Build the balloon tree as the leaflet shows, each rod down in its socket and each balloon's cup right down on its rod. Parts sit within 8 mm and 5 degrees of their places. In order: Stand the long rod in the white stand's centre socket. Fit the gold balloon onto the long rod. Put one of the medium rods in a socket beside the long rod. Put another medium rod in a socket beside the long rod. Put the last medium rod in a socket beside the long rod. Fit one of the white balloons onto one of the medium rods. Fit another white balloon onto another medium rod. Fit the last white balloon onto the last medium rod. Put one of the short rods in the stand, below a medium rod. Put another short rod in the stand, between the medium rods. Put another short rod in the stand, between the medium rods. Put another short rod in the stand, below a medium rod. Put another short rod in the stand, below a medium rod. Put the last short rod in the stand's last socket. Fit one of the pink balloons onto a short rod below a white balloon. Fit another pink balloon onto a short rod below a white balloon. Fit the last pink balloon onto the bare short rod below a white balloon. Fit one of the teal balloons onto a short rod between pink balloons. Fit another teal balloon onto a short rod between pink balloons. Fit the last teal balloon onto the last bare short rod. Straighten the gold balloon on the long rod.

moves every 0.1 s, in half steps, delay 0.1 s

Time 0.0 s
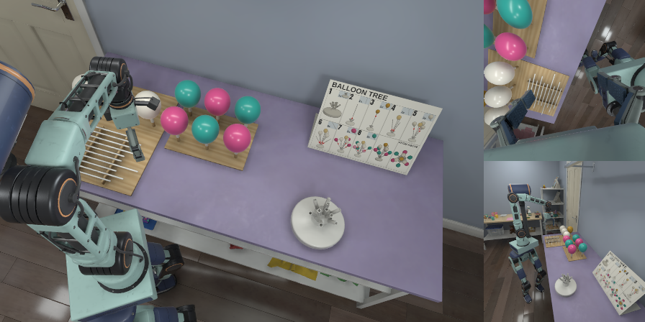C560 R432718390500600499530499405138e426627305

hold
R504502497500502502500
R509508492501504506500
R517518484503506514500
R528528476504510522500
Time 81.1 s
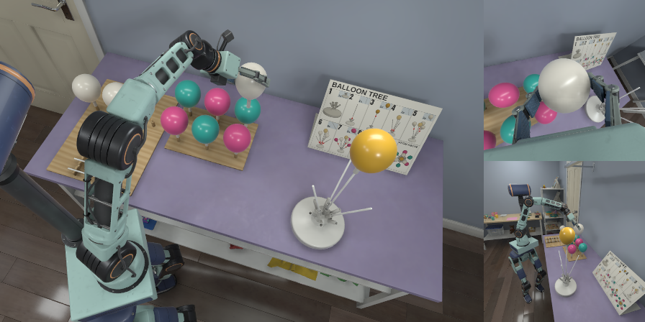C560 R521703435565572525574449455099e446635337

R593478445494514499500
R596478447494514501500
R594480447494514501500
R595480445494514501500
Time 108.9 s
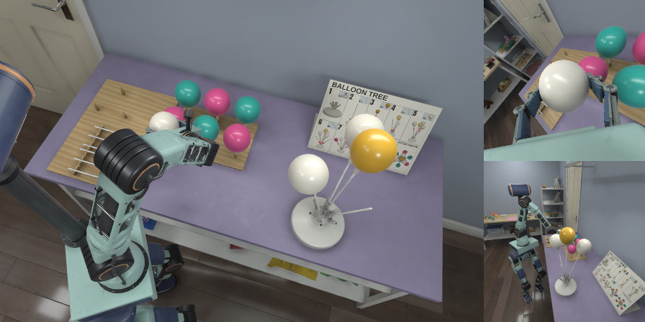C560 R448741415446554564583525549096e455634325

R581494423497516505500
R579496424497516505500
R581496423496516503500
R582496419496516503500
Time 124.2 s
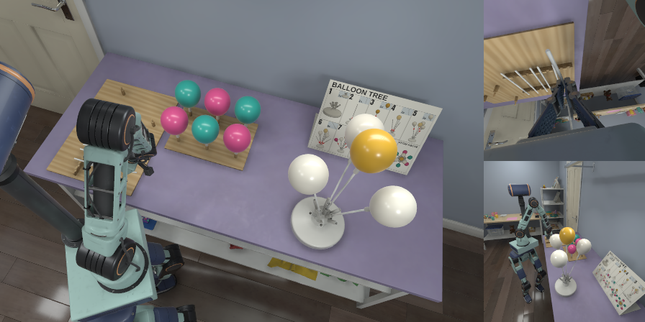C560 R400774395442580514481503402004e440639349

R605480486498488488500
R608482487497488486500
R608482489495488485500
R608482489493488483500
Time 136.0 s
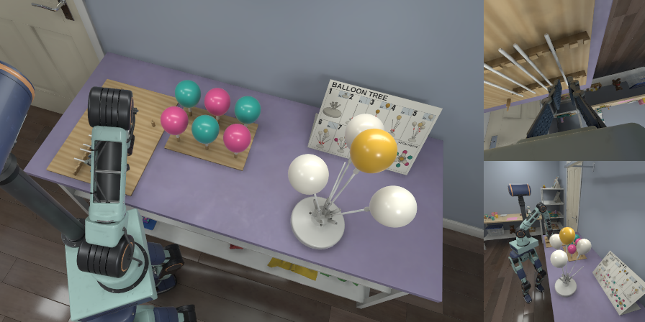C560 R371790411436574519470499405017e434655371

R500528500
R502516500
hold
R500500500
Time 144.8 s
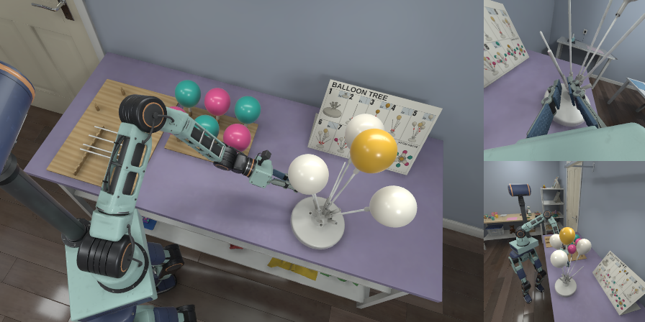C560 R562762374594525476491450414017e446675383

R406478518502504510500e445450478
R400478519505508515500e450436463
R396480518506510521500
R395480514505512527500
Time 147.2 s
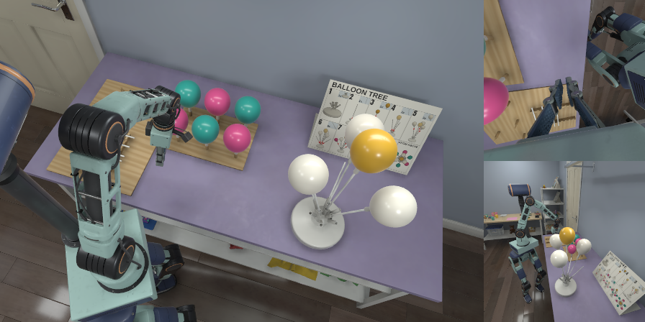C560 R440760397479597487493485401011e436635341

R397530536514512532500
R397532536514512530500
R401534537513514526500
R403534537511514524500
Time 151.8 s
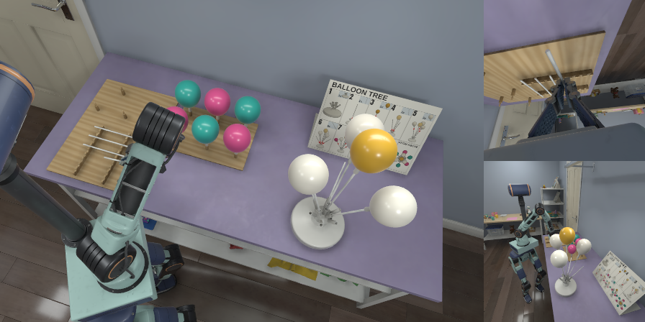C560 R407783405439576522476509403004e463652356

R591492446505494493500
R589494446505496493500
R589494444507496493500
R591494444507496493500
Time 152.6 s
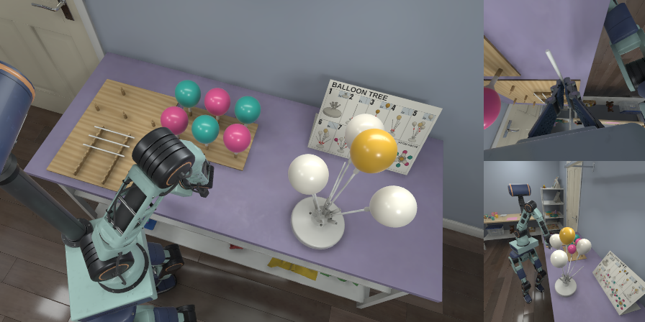C560 R446780380446580528483522404004e469642332

R582492431506498489500
R580490430506498489500
R576490430508498488500
R566492438506498491500
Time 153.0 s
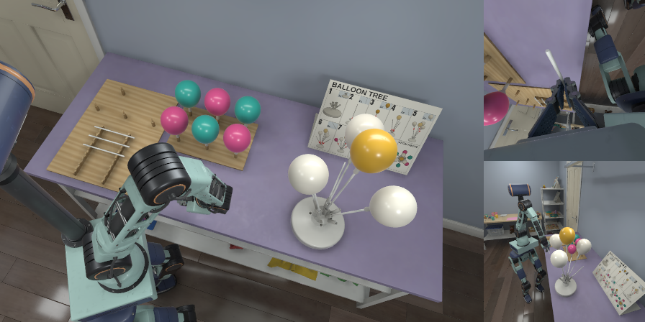C560 R463777365453582532486529405004e468639322

R553494449504500491500
R534496465503500493500
R519498480501500496500
R510498490
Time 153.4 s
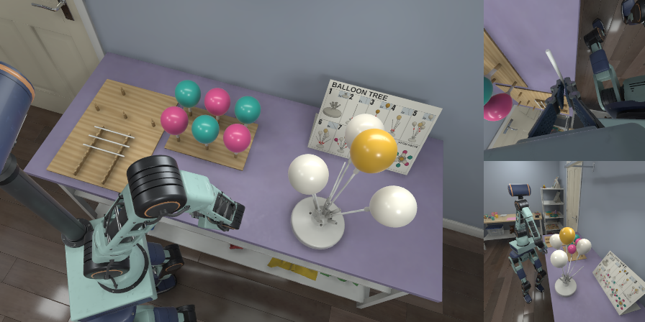C560 R473776355457583535488533406004e468638315

hold
hold
hold
B500499501
B500497504
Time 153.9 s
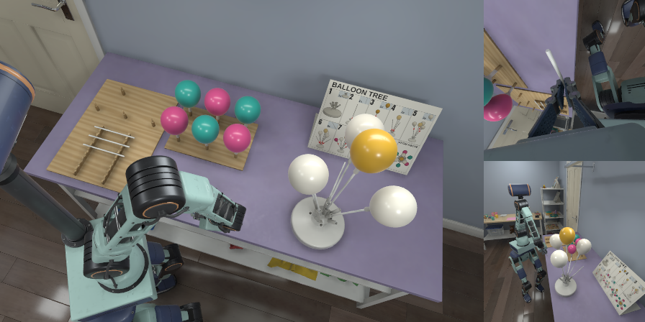C560 R473776354458584535488533406004e468638315

B500494509
B500490513
B501487517
B501484522
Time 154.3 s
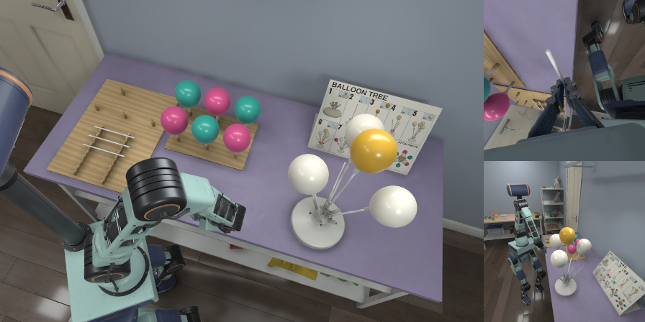C560 R473776353457584533491533406004e468638313

B501481526
R500500500 B501478530
R502500500502500500500 B502475534
B502473538
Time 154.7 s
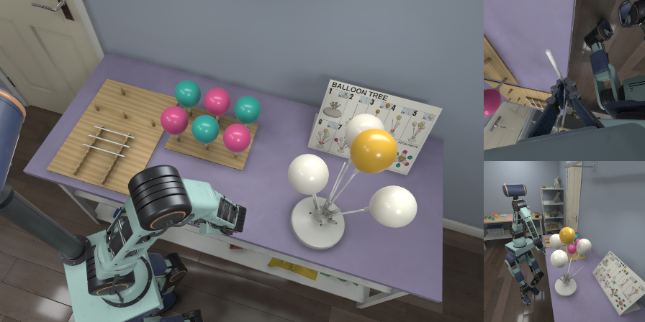C560 R472776349454584530499533406004e470638310

B502471540
B502469542
B502467545
B503465548
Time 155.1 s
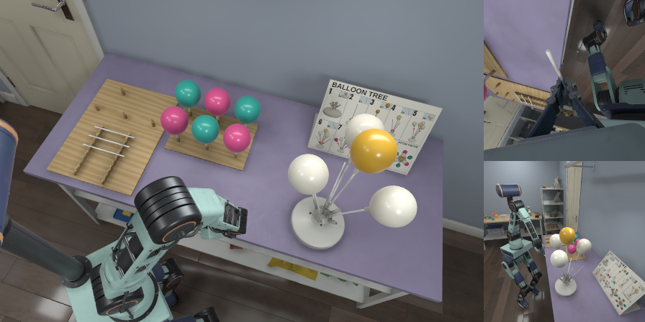C560 R471776344451584524511534406004e474638304

B503463551
B503462552
B503462552
B503462552
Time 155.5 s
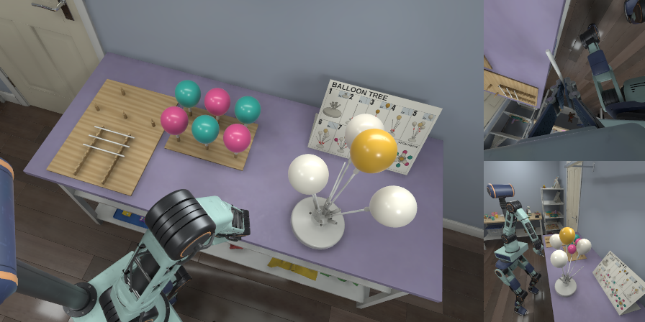C560 R471776336448584516525534409004e480638298

B503462553
B503461553
B503461553
B503462551
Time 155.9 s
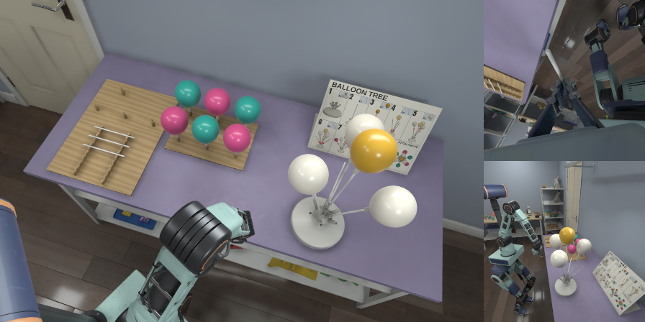C560 R472776329446584508540534415004e487638293

B503463550
B503465548
B503466548
B502468544
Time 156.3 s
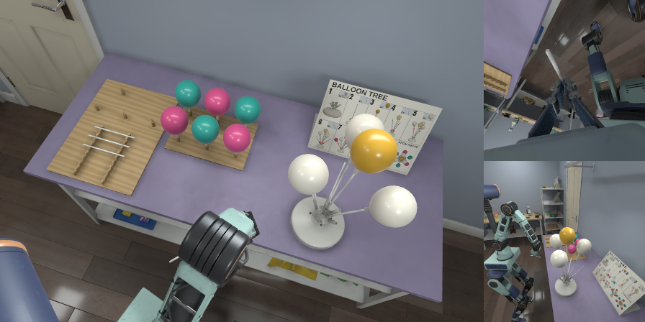C560 R474776322445584500552534421004e495638289

B502470542
B502472538
B502474535
B501477532
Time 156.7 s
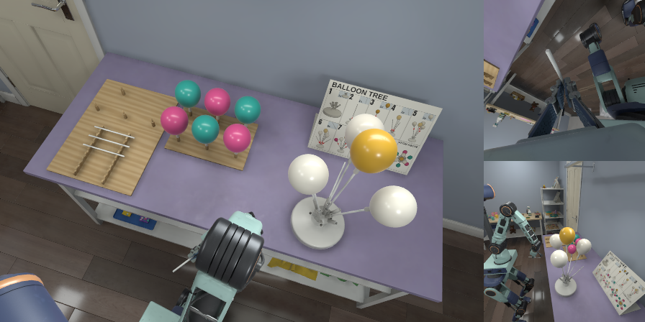C560 R476776317446584493561534429004e501638286

B501480528
B501483524
B501486519
B500489515
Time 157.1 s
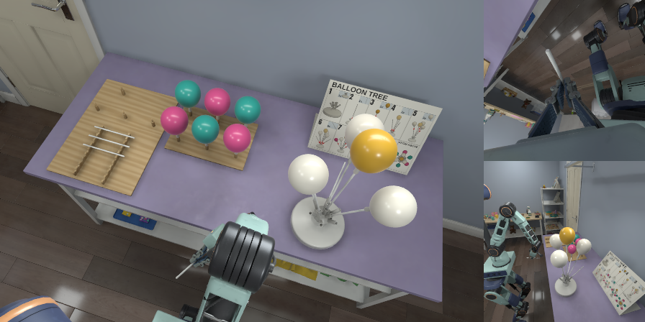C560 R478776314446584488567534434004e506638285

B500492511
B500496506
hold
hold
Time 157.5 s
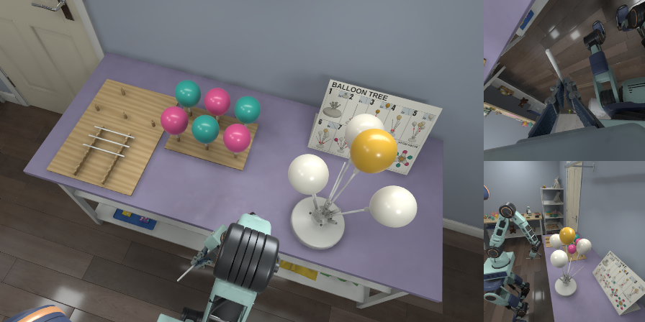C560 R478776313447584487569534436004e507638285

hold
hold
R515498501502500500500
R531494502506500499500
R554488504510500500500
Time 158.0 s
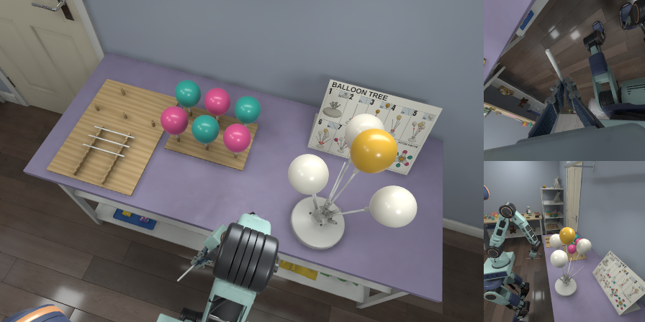C560 R479776313447584487569534436004e508638284

R576484506512500500500
R595482506516500499500
R603480507518500499500
R607478506518500497500
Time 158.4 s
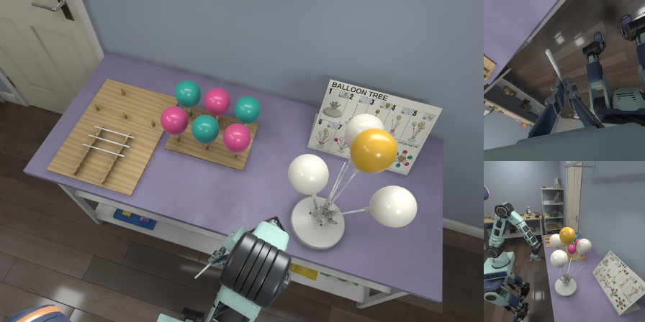C560 R495772314447585496569540439004e512636279

R607478506518500497500
R605478506518502497500
R609478507520502496500
R607480506520500496500
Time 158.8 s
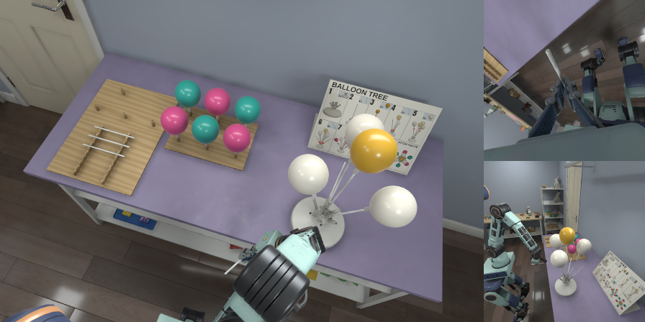C560 R518767315448585508569547445004e518636273

R609480505520500496500
R607478508520500496500
R607478508520500496500
R608480510522500496500
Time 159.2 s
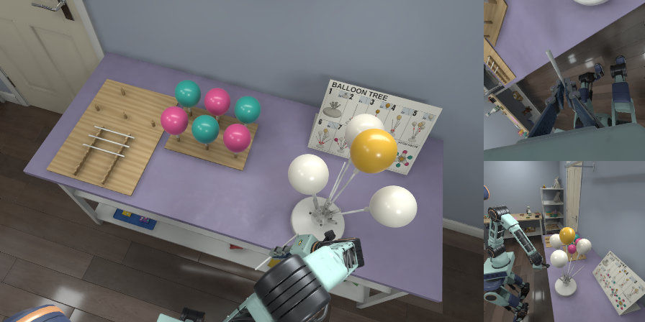C560 R542763317450584521570553453004e526638271

R608480512522500496500
R609480514522500496500
R603480519522500496500
R605480525524500495500
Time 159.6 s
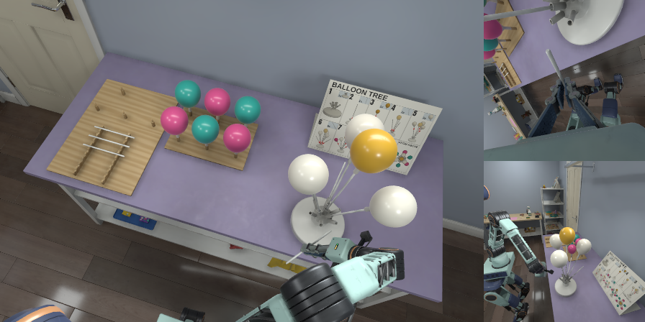C560 R566758319452581534572558462004e537644269

R602482531524500495500
R599484540524498495500
R597486548525498493500
R593486559527500493500
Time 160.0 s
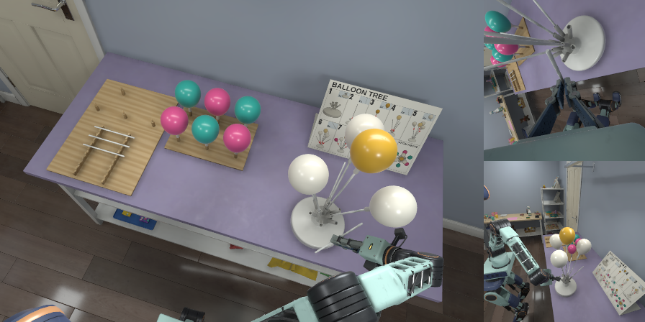C560 R589754325454576546574562473004e550654268

R587488569527500495500
R572494580527498495500
R560498590527498495500
R543500587526500495500
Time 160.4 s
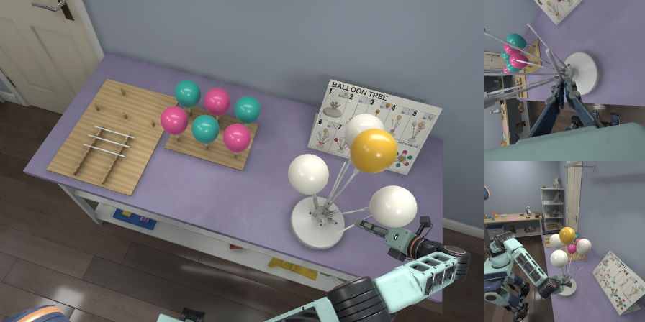C560 R607752339455567559577562487004e563670270

R526502572520502496500
R512502553513502495500
R505500536508500498500
R501500516504500499500
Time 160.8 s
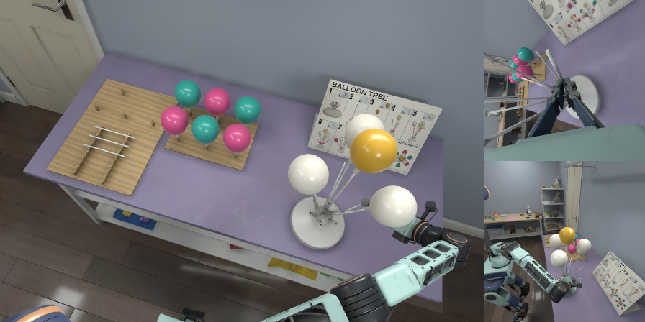C560 R614752355457560568579561497004e568683274

hold
hold
hold
hold
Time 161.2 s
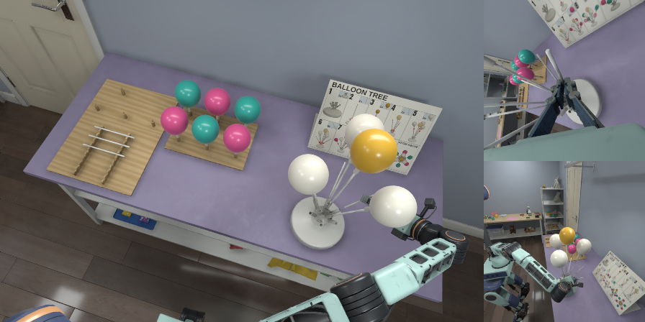C560 R614752357457559569579561498004e568684274

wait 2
R496508503
R493516503
R488518502
R485518499498498500500
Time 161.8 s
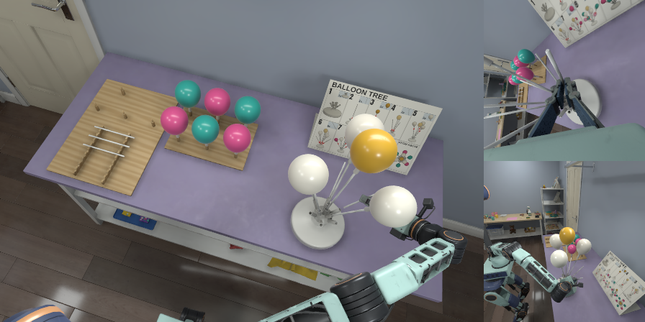C560 R614754357457559569579561498004e568684274

R487516498
R487518498
R485520499
R484522499
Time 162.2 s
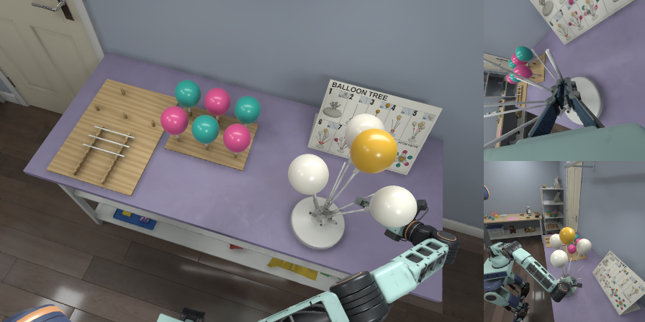C560 R611757357456559568579561498005e568683274

R484524499
R483522497
R485520499
R488514500
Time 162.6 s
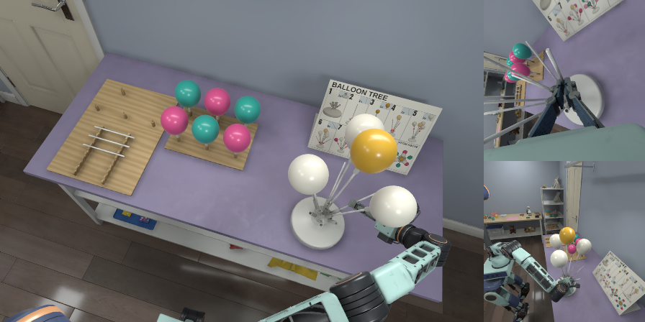C560 R607762357456559568579561498004e567681274

R494508501
hold
hold
R496506501500500500511
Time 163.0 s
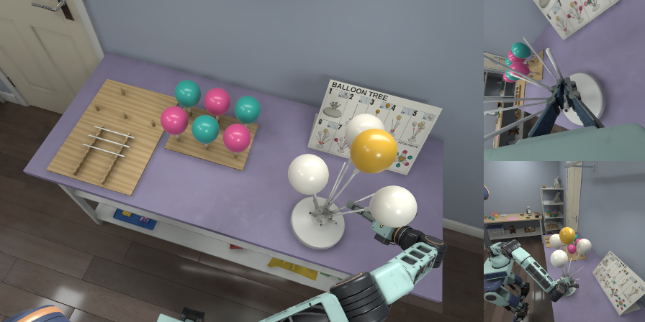C560 R606764356456559568579561498004e567681274

hold
hold
hold
R503494495
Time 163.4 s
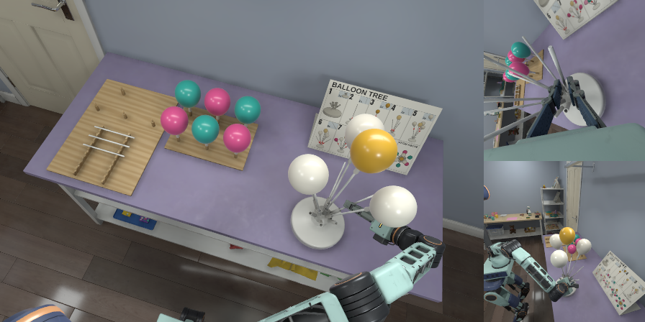C560 R605765357456559568579561498017e567681274

R510488488
R516480479
R521474470
R512474455496502503500
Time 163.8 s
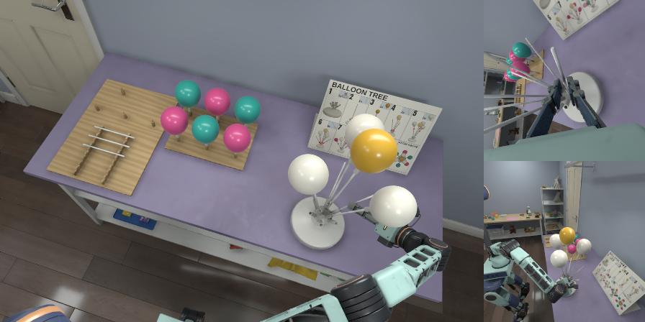C560 R608761353456559568579561498017e567680273

R495486440489508508500
R473500434484512513500
R453516438479514516500e474450491
R437526449475516519500e468450502
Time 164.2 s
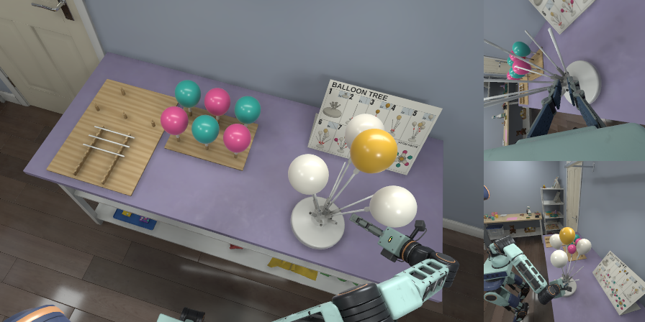C560 R605759340457562566574566487017e565673267

R428530463475516519500
R423530472473516519500
R422530485473514519500
R418528498473514519500
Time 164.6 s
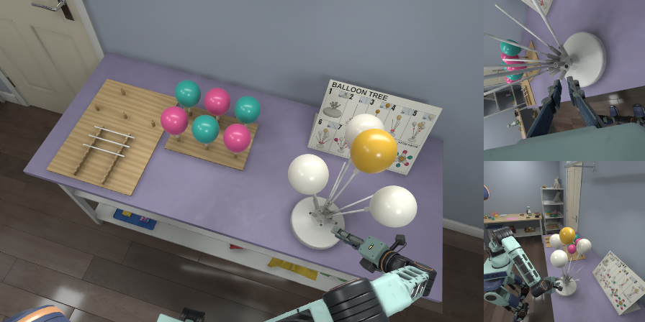C560 R589765333456567560561571465017e558662268

R414526508475516519500
R419520516477514517500
R428516520478512514500
R449510520486508511500
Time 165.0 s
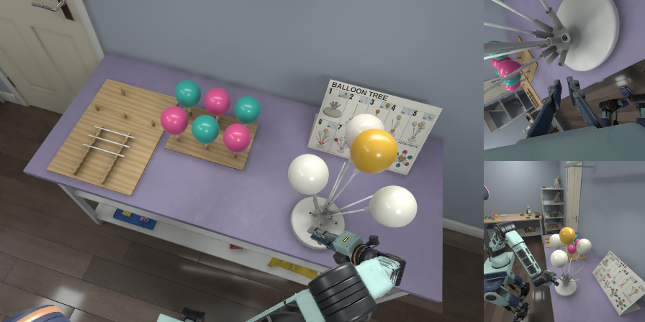C560 R571771335453571552546570446017e550656273

R468506512491504506500
R483502507494502503500
hold
hold
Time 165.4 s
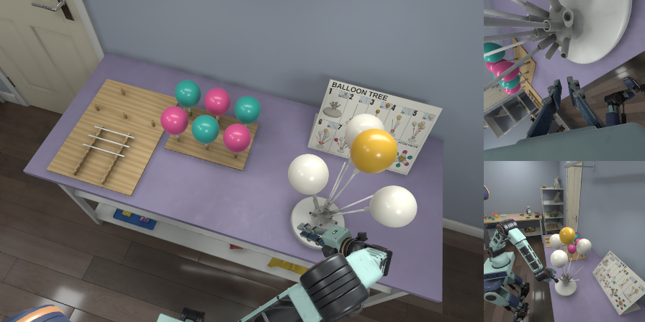C560 R565772337452573550541568440017e547654276

hold
B500501500
B500503500
B500507500
B500511500
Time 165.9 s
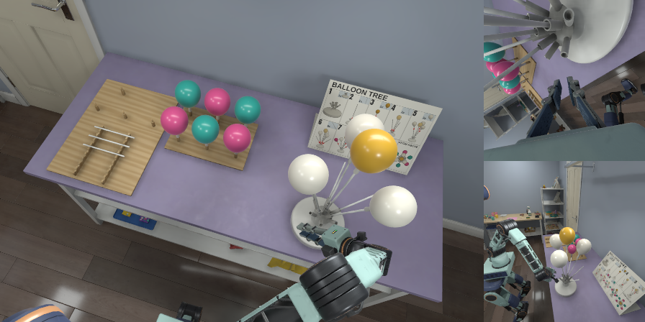C560 R565772338452572550541568440017e546655276

B500515501
B500518501
B500521501
B500524500
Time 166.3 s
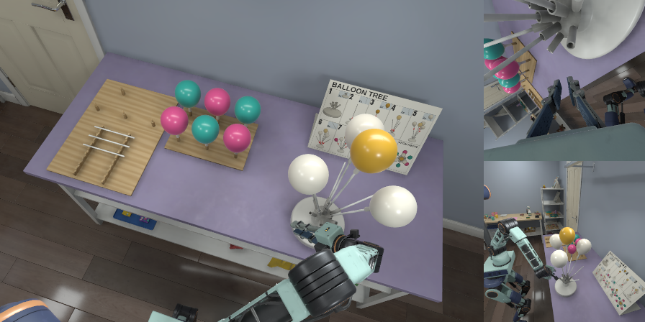C560 R559772340452572549542568440017e541655278

B500527501
B500530501
B500531501
B500533501
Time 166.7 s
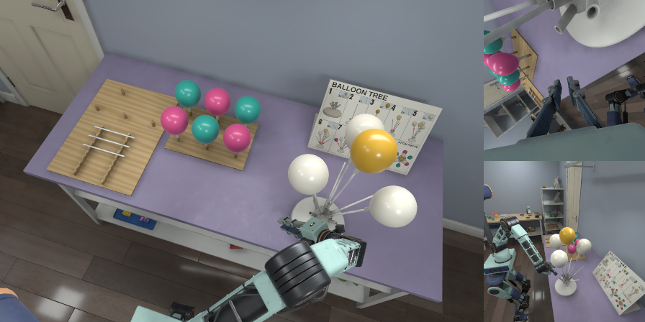C560 R547772343452572549542568440017e529655282

B500535501
B500537501
B500538501
B500539501
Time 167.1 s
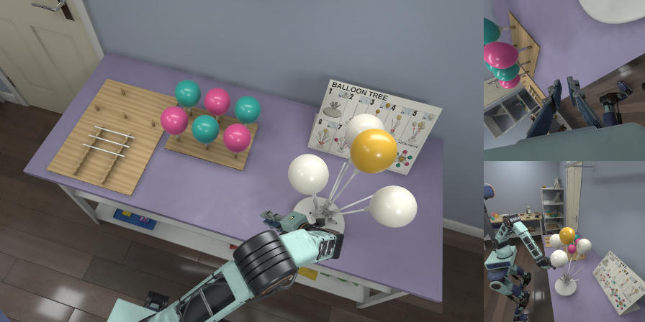C560 R533772348452572549542568440017e515655287

B500538501
B500538501
B500538501
B500536502
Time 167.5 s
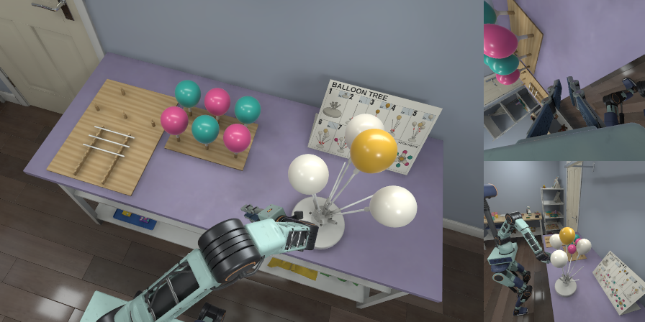C560 R516772354452572549542568440017e499655292

B500535502
B500534501
B500533500
B499530501
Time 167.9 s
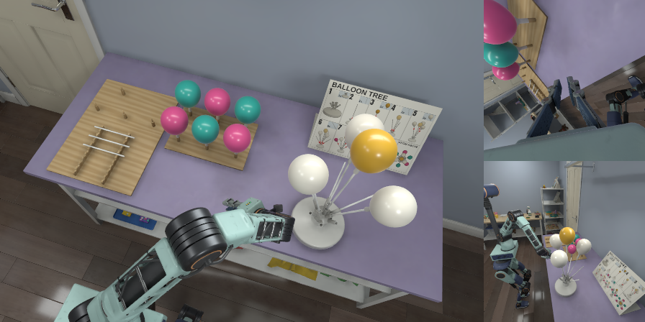C560 R501772359451572549542568441017e483655297

B499529501
B500526501
B501522501
R502502500 B500519501
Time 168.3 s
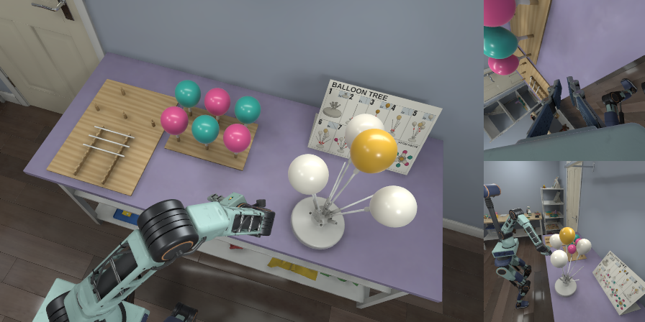C560 R488772363451573549543568441017e471655301

B500516500
B500513500
B500509500
B500505500
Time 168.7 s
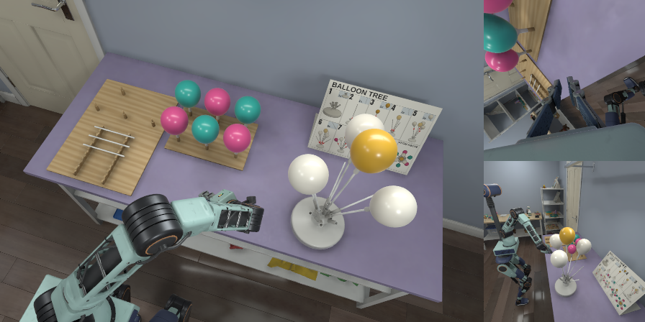C560 R481772365451573549543568441017e464655303

hold
hold
R489502508496502503500
R473504519493504503500
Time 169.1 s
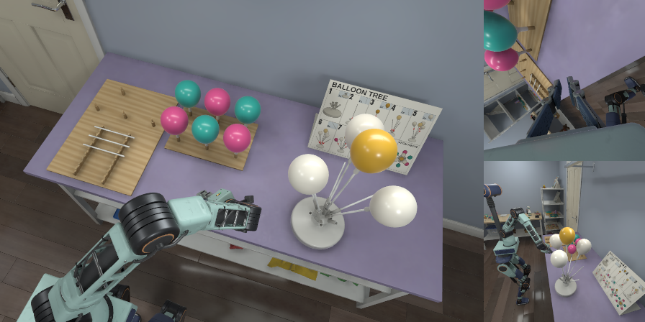C560 R480772365451573549543568441017e463655304

R453506533487506507500
R436508547484510511500
R421512556480512512500
R410514562476514513500
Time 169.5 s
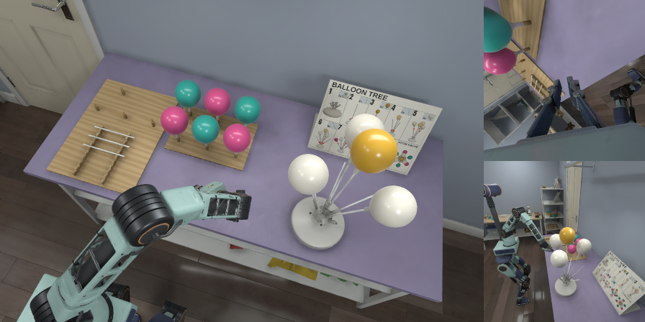C560 R471773372450574545536565433017e459654309

R406514563476516515500
R406512563476516515500
R408512561476514513500
R406512561478514512500
